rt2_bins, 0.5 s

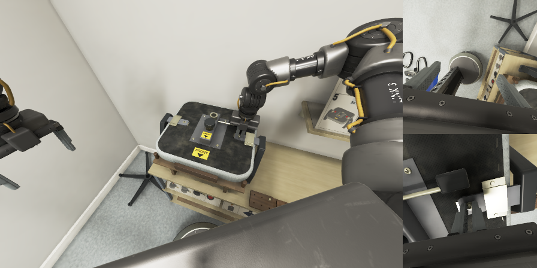R 474 -303 260, 1 0 -100, -56 -83 0, 10. L 377 313 453, -11 12 -99, 81 -57 -16, 110. Base. Head -15 50. Camera 124 -20 752, 62 -17 -77, -26 -97 0

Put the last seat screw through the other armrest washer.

0 128 128 132 128 128 128 198 128 128 128 128 128 128 0 128 128 128 128 128
